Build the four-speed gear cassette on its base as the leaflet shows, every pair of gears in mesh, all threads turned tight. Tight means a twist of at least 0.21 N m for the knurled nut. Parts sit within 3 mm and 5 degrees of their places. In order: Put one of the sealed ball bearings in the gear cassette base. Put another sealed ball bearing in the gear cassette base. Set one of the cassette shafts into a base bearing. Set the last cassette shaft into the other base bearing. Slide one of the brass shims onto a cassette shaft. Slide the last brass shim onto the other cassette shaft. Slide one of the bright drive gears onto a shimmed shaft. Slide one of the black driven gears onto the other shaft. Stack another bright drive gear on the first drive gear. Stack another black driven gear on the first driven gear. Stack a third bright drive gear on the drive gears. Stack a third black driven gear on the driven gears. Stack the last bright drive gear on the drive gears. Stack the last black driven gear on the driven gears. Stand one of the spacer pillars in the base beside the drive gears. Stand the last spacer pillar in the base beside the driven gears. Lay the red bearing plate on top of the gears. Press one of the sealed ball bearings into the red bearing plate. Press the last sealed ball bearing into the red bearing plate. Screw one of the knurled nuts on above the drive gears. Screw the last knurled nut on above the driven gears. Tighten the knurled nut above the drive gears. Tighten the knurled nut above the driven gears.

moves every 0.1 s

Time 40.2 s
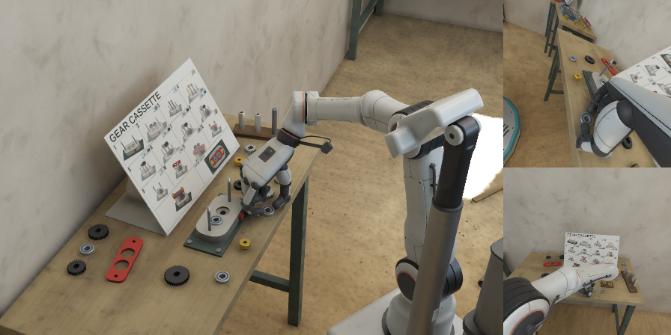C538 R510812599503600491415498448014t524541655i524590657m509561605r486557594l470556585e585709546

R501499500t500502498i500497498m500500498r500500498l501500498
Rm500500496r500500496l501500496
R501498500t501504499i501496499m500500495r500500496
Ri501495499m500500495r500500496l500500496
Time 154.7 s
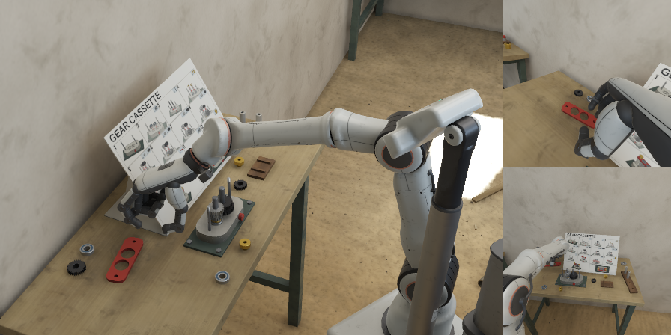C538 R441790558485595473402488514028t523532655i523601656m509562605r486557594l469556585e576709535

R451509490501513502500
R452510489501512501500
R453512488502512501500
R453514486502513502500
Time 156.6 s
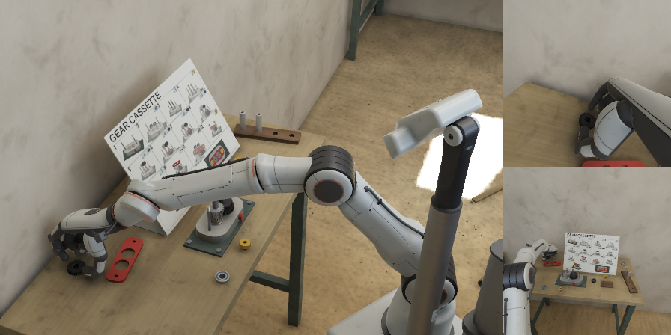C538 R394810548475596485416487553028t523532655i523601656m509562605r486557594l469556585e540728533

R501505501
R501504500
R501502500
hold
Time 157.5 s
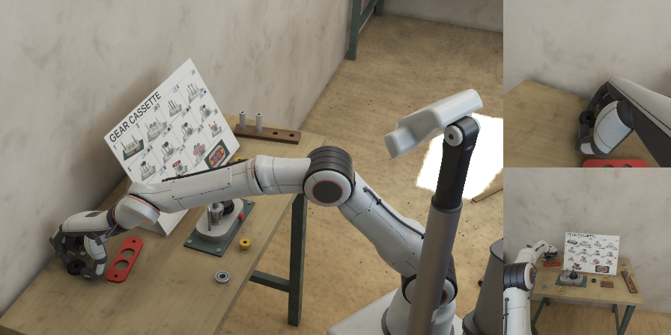C538 R394813548475596484416487553021t524537654i524597656m509562605r486557594l469556585e539728533

R501501500t500502499i501497498m500500498r500500498l501500498
Ri501496499m500500496r500500497l501500497
Rr500500497
Rt500504500m500500497r500501497l500501498
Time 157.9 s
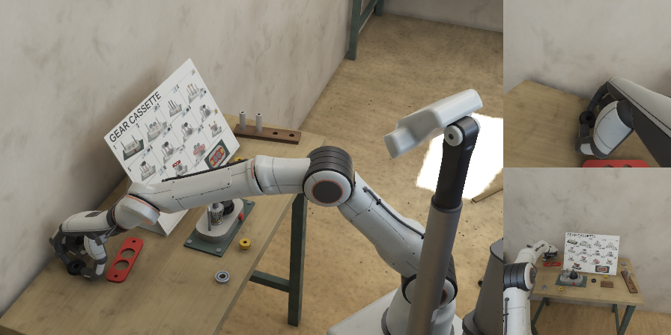C538 R394813548475596485416487553021t524537654i524596656m509562601r486557590l470556582e539728533

hold
R502500500t500505499i500496499m500500498r499501498l500501498
R501499500t500506499i500494499m500500498
R501498500
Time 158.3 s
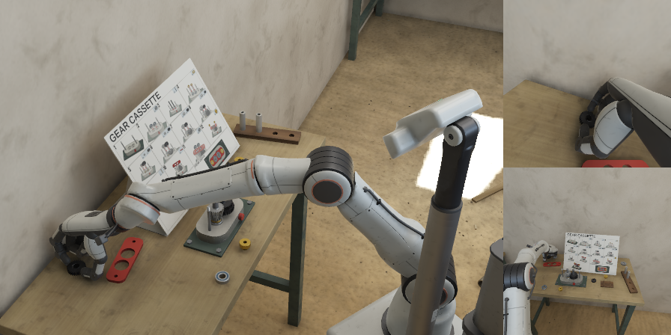C538 R394812548475596485416487553021t524537654i524596656m509562599r486558588l469557580e539728533

R502496500t500507498i501493498m500500498r500500498l501500498
R502493500t500508498i501492497
R502487499500499500500t500509497i501491496m500501497r500501497l500500497
R505482498500498501500m500500496r500501496l500501497
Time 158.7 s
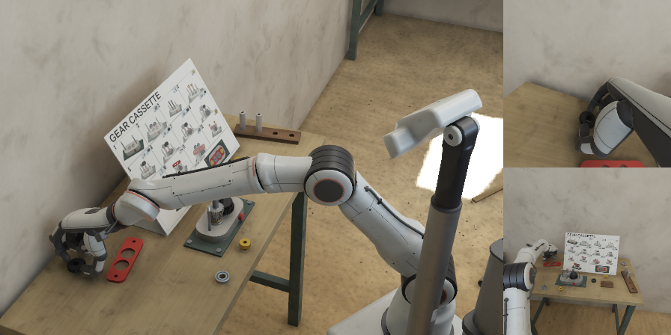C538 R394809548475596484416487552021t524538655i524596657m509562596r486559585l469557577e540728533

R517475495500496501500m500500496r500501496l501501497
R530469494500493500500t501510497i502489496m500500496r500501497l501501497
R541467500500492501500t501511496m500501497r500501497l500501498
R546472509500491501500t501512496i502488495r499502498
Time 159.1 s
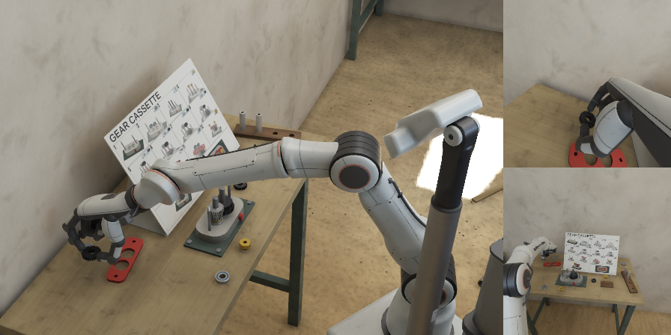C538 R408797547475595483411485544021t524538655i524596657m509563591r486560581l469559573e552719532

R549476518500491500500r499501500
R547478523500491499500t500513496i502487495m500500501l501500501
R546482527499491499500i502486494r500500501
R546483531499490500500t501514495
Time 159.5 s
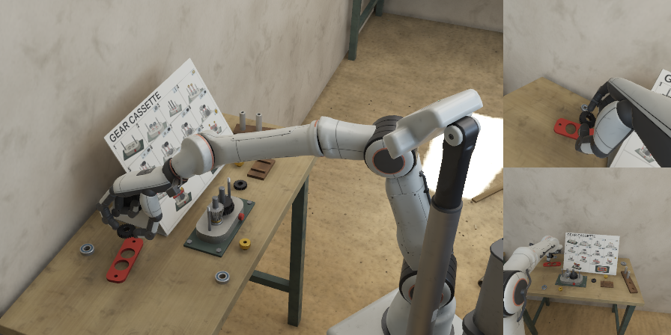C538 R426790556477595480407484533021t524538655i524596657m509563592r485560582l469559574e570711534

R546485533500490500500i503485494
R546486533500491500500
R546488532499491499500t501516494i503484493m500500499r500500499l500500499
R546489532500491499500
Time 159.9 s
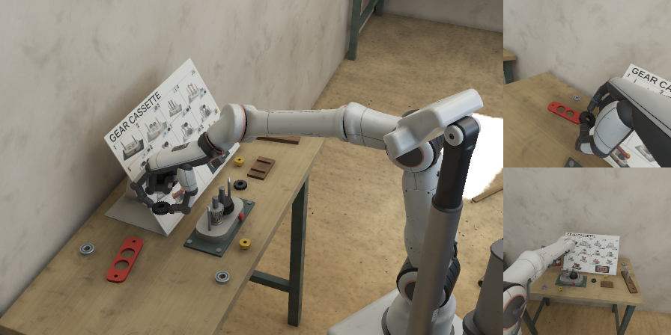C538 R446784569478595477404483520021t525538655i524596657m509563592r486560582l469559574e581707535

R547490532500490499500t501517494i503483493m500501499r500501498
R548491530500490500500
R550494530500491499500t501518493i503482492m500501499l501500499
R549495528499491499500
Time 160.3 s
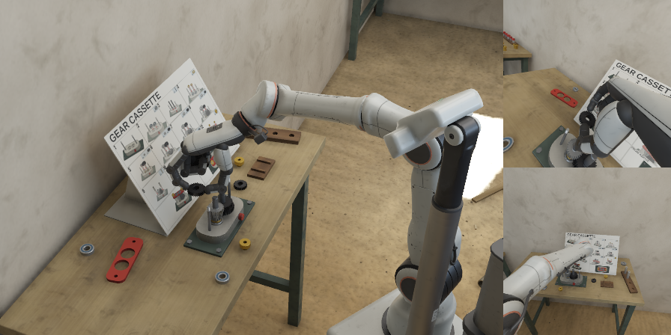C538 R466780582480595475402482507021t525538655i525596657m509564590r486561580l469559573e588706534

R543498525499492499500
R535502520500493499500
R521506512
R510508505499498498500
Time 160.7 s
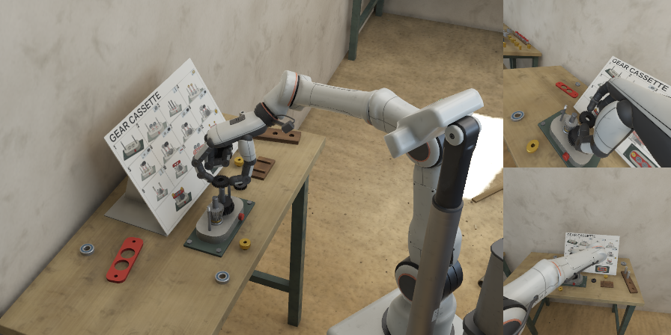C538 R481781591482595473402481498021t525538655i524596657m509564590r486561580l469559573e590706536

R504506501
R501502501500499499500
R501499500
hold
hold
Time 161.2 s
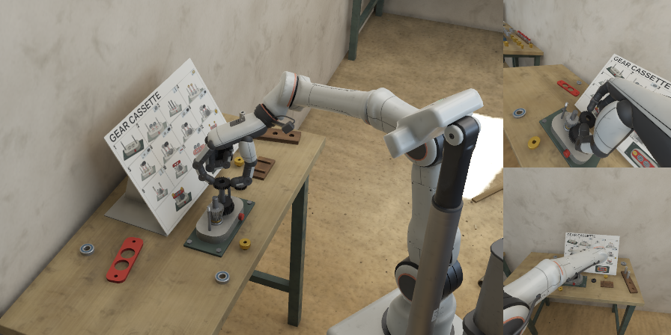C538 R482783591484595473402482497021t525538655i524596657m509564590r486561580l469559573e589707537

R501499500
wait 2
R501499500500498500500
R501500500500495500500
R500500501500491499500
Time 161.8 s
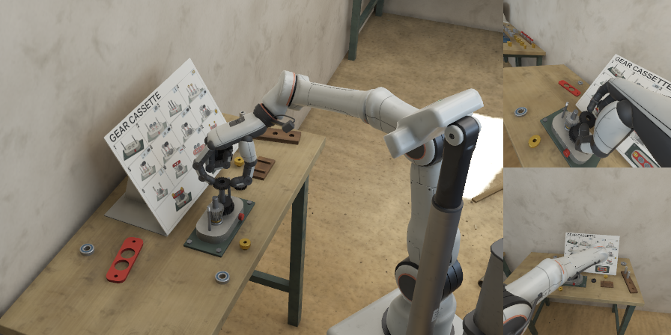C538 R482783591485595472402482495021t525538655i524596657m509564590r486561580l469559573e588707538

R500500502499488499500
R500501502499489499500
R501501501499492499500
R501501500500493499500
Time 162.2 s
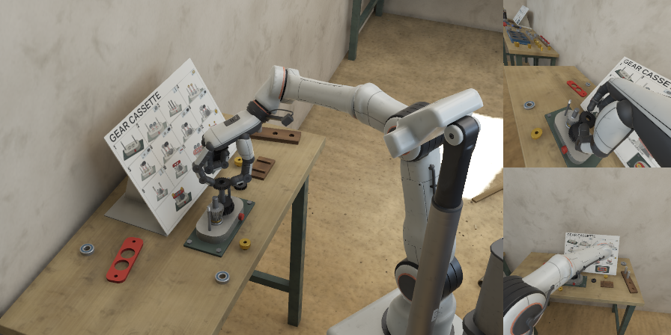C538 R482783591491595469404484478021t525538655i524596657m509564590r486561580l469559573e583709545

R501501500500494500500
R501504500500496500500
R501508500
R501515499
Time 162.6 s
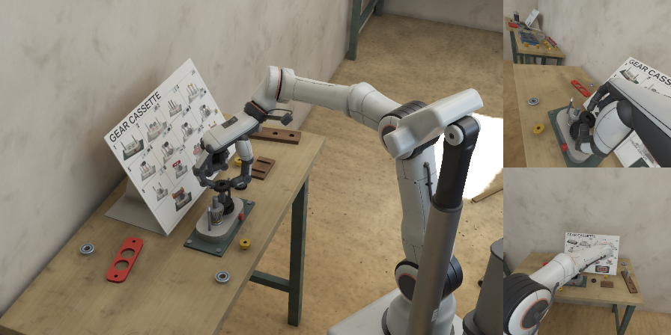C538 R482786591493595469405484472021t525538655i524596657m509564590r486561580l469559573e580710547

R501520499
R501518499
R502512499
R502508499
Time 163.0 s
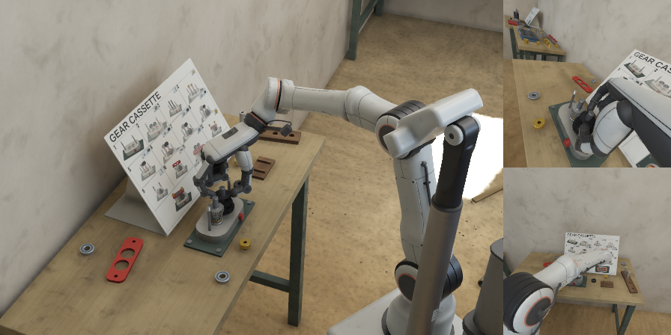C538 R482794591493595469405484472021t525538655i524596657m509564590r486561580l469559573e579711548

R501506500
R501503500
hold
hold
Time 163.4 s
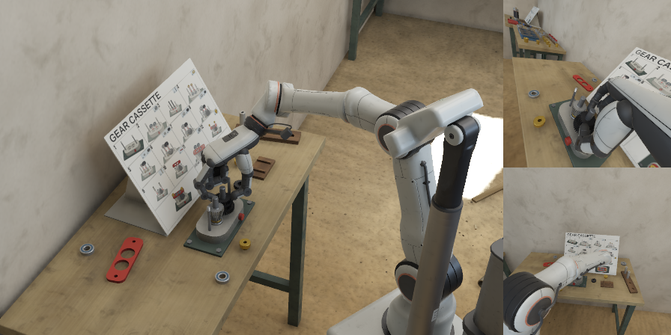C538 R482795591493595469405484472021t525538655i524596657m509564590r486561580l469559573e579711549

hold
hold
hold
hold
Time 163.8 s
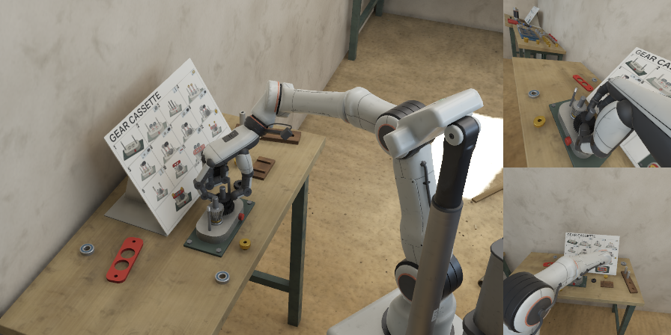C538 R482795591493595469405484472021t525538655i524596657m509564590r486561580l469559573e579711549

Rt500509497i501490496
Rt499500500i500499500
R501498499t500499500i500501500
R501497500t500498500i500502500
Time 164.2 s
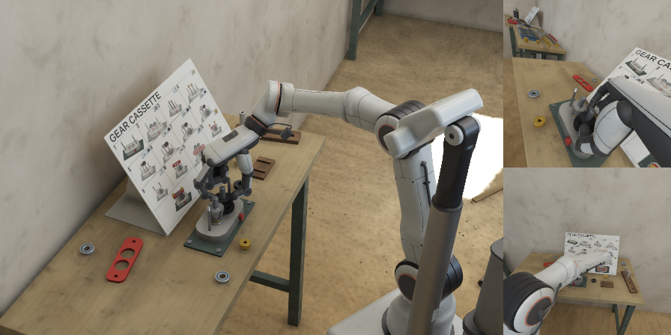C538 R482795591493595469405484472022t524537655i524597657m509564590r486561580l469559573e579711549

R501493500t500497500i500503500
R502487500t500497500i500503500
R504483505500502500500t499495503i499505502m500498506r500498505l501498505
R505482513500505500500m500498510l500498505
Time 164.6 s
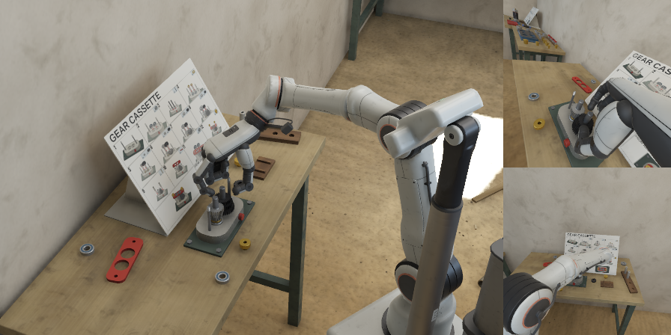C538 R482792591493595469405484473027t524534655i524600657m509564590r486561580l469559573e580710548

R506481526501508500500t499497502m500498511r500496506l501497505
R507479539501510499500m500500508r500498507l501499506
R505481546501511499500m500500505r500499506l501499506
R503483549502512499500t499500500r500501505l500501504
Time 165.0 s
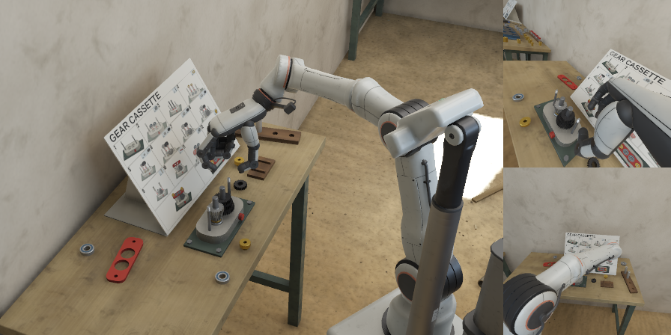C538 R484782608490595471402486488031t523530658i523603659m509562604r486557591l470556582e581711551

R502485550502513499500r500500503l500500502
R502487551503513500500m500500501
R503489551503513500500
R505490551503513500500
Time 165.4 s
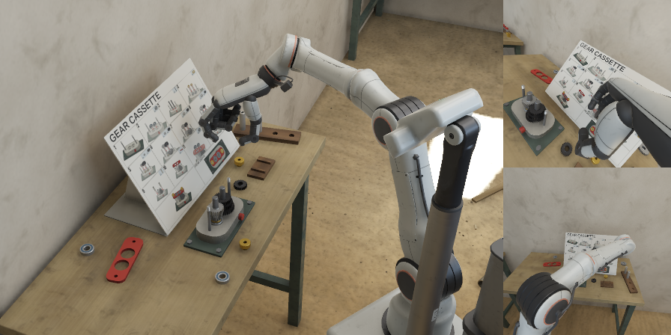C538 R485777631486596476401487506031t522530658i523603659m509562605r486557593l469556584e579715560

R507492551503513500500
R508494552503513499500
R509496552503513499500
R509498551502513500500
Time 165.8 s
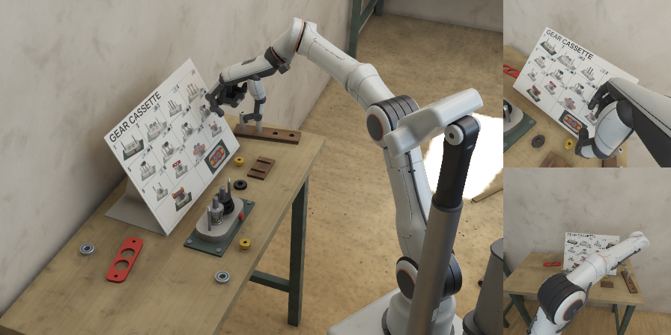C538 R488774654484597481404488525031t522530658i523603659m509562605r486557593l469556584e577720569

R509501551503513500500
R507504552503513500500
R504507552503513499500
R499511551503513499500
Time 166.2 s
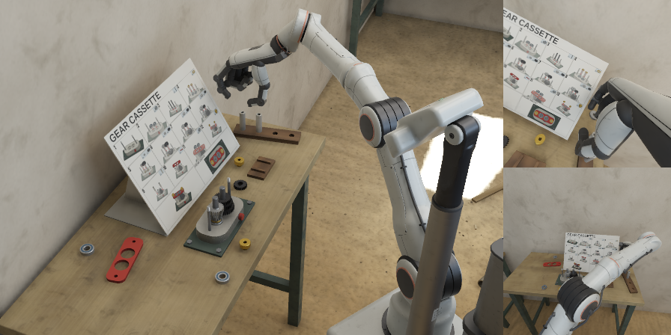C538 R491775674482597486409489541031t522530658i523603659m509562605r486557593l469556584e575729581

R490517547503513500500
R482522543503513500500
R473526535503513500500
R466530527504513499500
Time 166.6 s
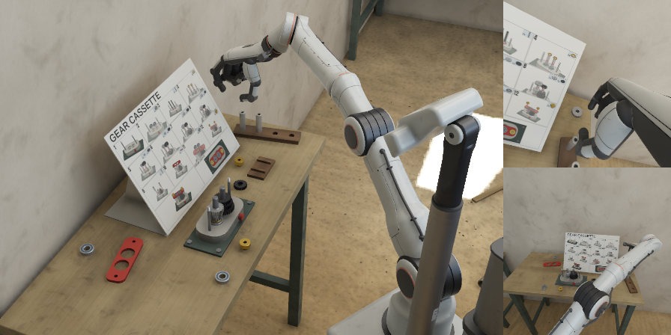C538 R486783695481598492419489557031t522530658i523603659m509562605r486557593l469556584e568745593

R461533518504512499500
R461535513503510500500
R468537509
R476536505502502501500
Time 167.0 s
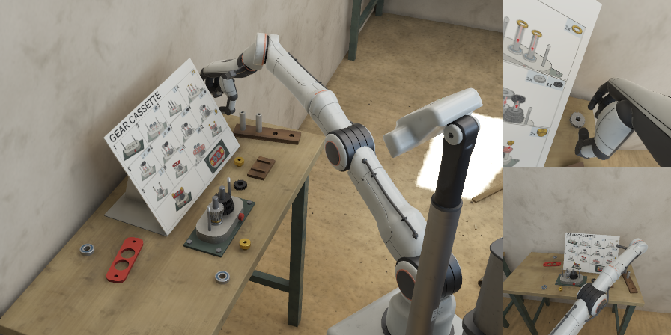C538 R471798703482598497428489569031t522530658i523603659m509562605r486557593l469556584e558759597

R486528502
R494518500
R499508500
R500502499
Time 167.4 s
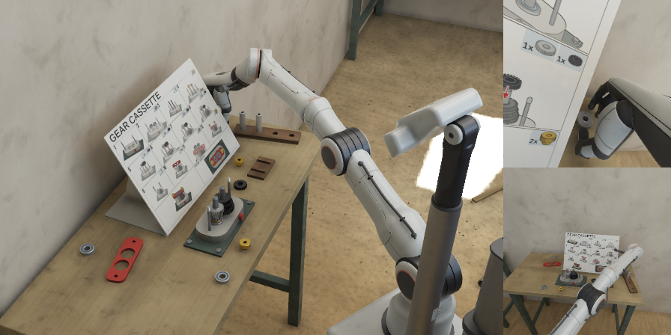C538 R466810704481598498429488569031t522530658i523603659m509562605r486557593l469556584e557760597

hold
hold
hold
hold
hold
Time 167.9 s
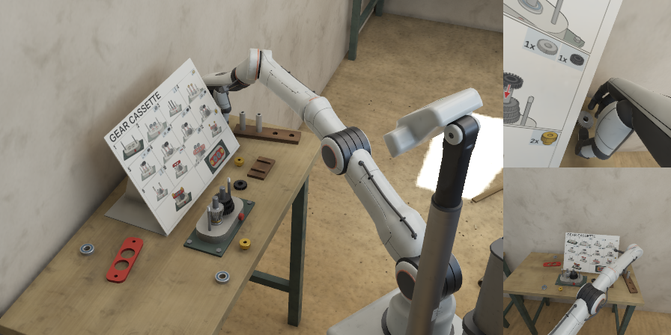C538 R466809704481598499429487569031t522530658i523603659m509562605r486557593l469556584e557760596

R500502499
R499505499
R498507499
R498506499
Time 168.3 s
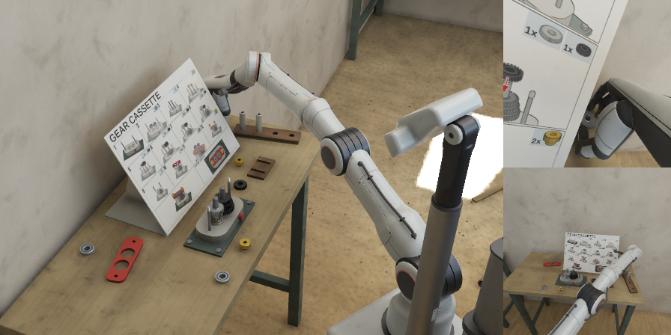C538 R465812704481598498429487569031t522531657i523603659m509562605r486557593l469556584e557760596

R499503499
hold
Rt501499501
hold
Rt501502498i500497497
R500503500t502505498i501495497
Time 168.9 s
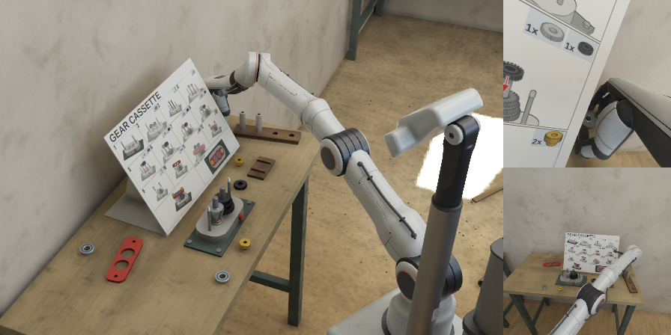C538 R465812704481598498429487569028t523532656i523601657m509562605r486557593l469556584e556761596

R500503500i501495498
Ri501496499
R501501499t499500501i500497499
Rt499501501i500496499m500500498r500501498l501500499
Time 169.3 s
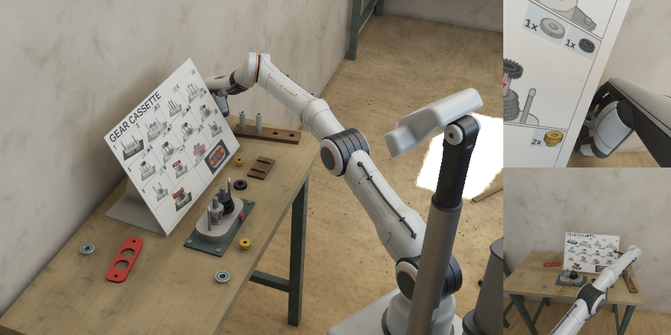C538 R465813704481598499429487569025t524534655i524599656m509562605r486557593l469556584e556761596

Rt500503498i501495499m500500496r500501497l501500498
Rm500500496r500501497l501501497
Rt501504498i501494499m500500497r500500497
R501500499500500499500
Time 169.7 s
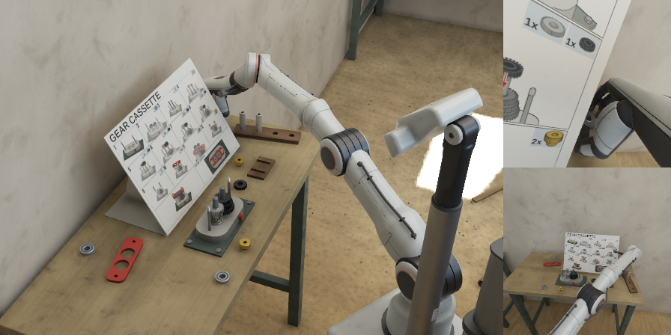C538 R465813704481598499429487569024t524535654i524598657m509562601r486558589l470557581e556761596

Rt500505499i501493498m500500498r500500498l500500498
R501499499
R501498499t500506499i501492497m500500497r499501498l500500498
R501495499
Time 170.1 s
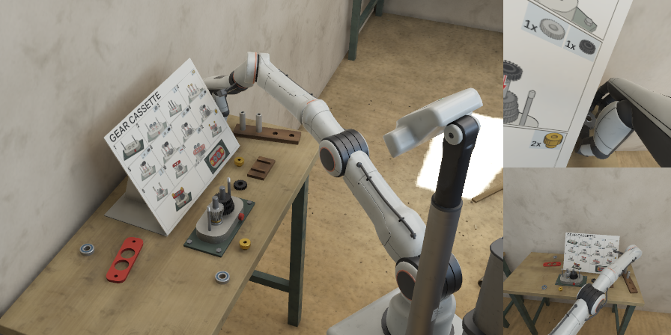C538 R465813704482598499429488569024t524535654i524597657m509562598r486558588l470557579e556762597

R501492499t500508498i501490496r500501498l500501498
R501487499
R503483498t501510498i502489496m500501498r500501498
R511472496l501500499
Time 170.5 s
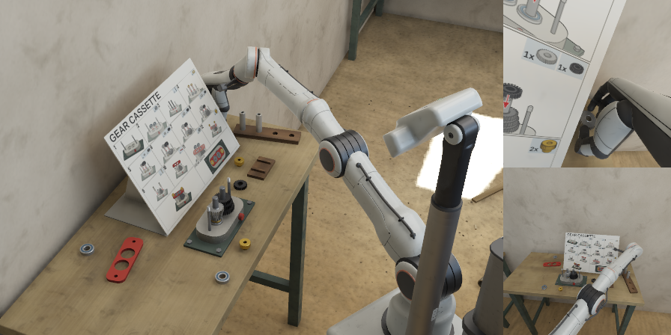C538 R465808704482598499429488569024t524535654i524597657m509562596r486559585l469558577e556763597

R520462494t500511497i502488495m500500498r500501498
R529459490t500511497i502487495m500500498l501500499
R534463485500498500500i502486495l500500499
R535465479500495501500t500512497i502486494r499500499
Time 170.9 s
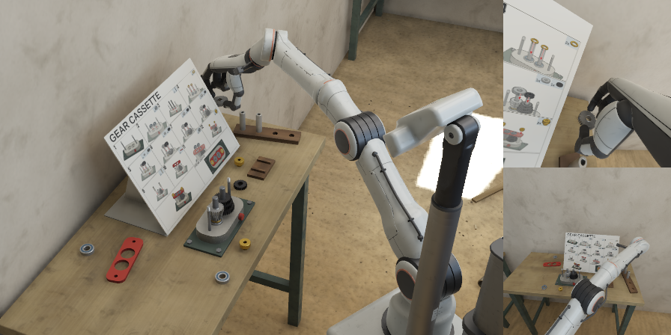C538 R478791699481598499428487568024t524535654i524597657m509563594r486560584l469558576e564745591

R534466473500492501500
R529469465500491500500t500513496i503485493m500500499r500501498l501501499
R522472458500490500500
R512477453499490500500t500514496i503483492m500501498l500501498
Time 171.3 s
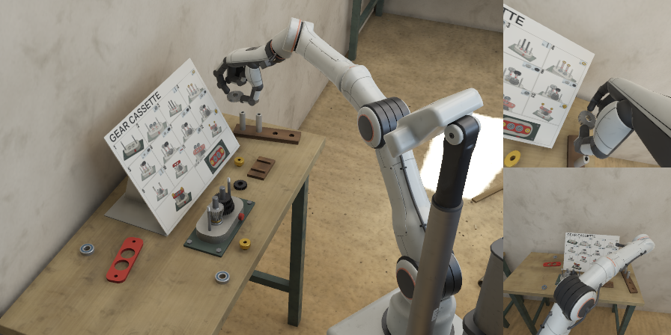C538 R489778683479598498420484558023t524536654i524597657m509563593r486560582l470559575e574726577

R504481450499490500500
R497486447499490500500t501515496i503482492m500500498r499500498
R493489446499490500500
R490492446499490500500t501516496i504481491m500500499r500501499l501500499
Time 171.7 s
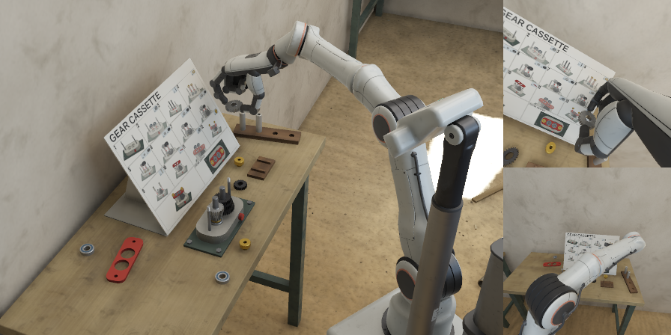C538 R487772660479598495413483546023t524536654i524597658m509563590r485560581l469559573e579716562

R489494446499489500500
R489496447498489500500
R488498446498490501500
R489499446499490501500
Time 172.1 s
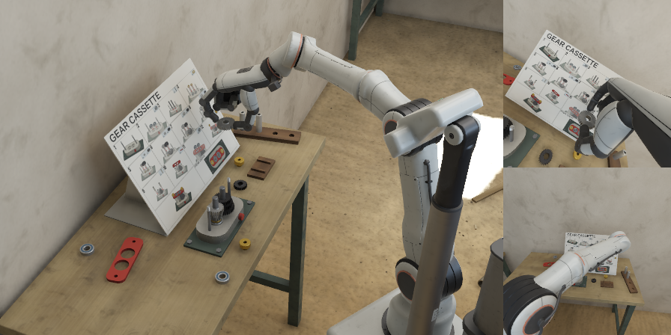C538 R482771637479597492407482532023t524536654i525597658m509564590r486561580l469559573e583710550

R491501445499490501500m500501499r499501499
R493503446499490501500
R495504446499490501500
R497505447499490501500
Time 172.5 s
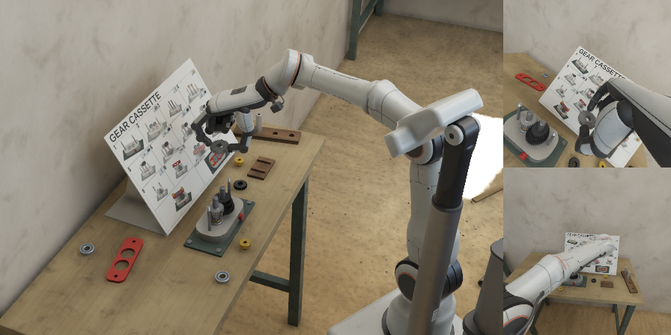C538 R479773613479597489404481519024t524536654i525597658m509564589r485561580l469559573e588707539

R498507446499490501500
R498509446499490500500
R499510448499490500500
R498511455499491501500
